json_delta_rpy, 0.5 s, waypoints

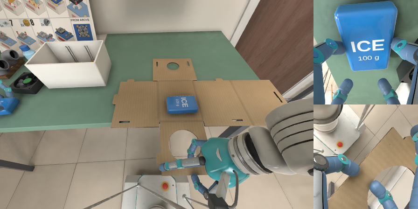R 195 -81 -3, -2 45 -89, 100 6 1, 23, tips 0 -19 111, 75 0 122, 0 17 111, -75 0 122. L 360 465 35, 4 -33 -94, 66 72 -23, 70, tips 0 48 123, 41 0 123, 0 -35 122, -33 0 122. Base. Head 0 54. Camera 149 0 322, 58 0 -81, 0 -100 0

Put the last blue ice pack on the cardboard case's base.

{"right": {"position": {"x": 0.0, "y": -0.2, "z": -0.3}, "rotation": {"roll": 0.0, "pitch": 0.2, "yaw": 0.0}, "grip": 0.06, "thumb": {"thumb_x": 0.0, "thumb_y": 8.2, "thumb_z": -6.5}, "index": {"index_x": 0.1, "index_y": 0.0, "index_z": -0.1}, "middle": {"middle_x": 0.0, "middle_y": -9.9, "middle_z": -5.7}, "ring": {"ring_x": -0.4, "ring_y": 0.0, "ring_z": 0.0}}, "left": {"position": {"x": -0.6, "y": -2.8, "z": 5.6}, "grip": 0.34, "thumb": {"thumb_x": 0.0, "thumb_y": -15.2, "thumb_z": -2.1}, "index": {"index_x": -19.5, "index_y": 1.5, "index_z": -4.1}, "middle": {"middle_x": 0.0, "middle_y": 10.8, "middle_z": -2.8}, "ring": {"ring_x": 11.7, "ring_y": 0.0, "ring_z": -2.5}}, "base": {"forward": 0.1, "left": 0.0, "turn_left": 0.0}, "head": {"pan": 0.1, "tilt": 0.0}}
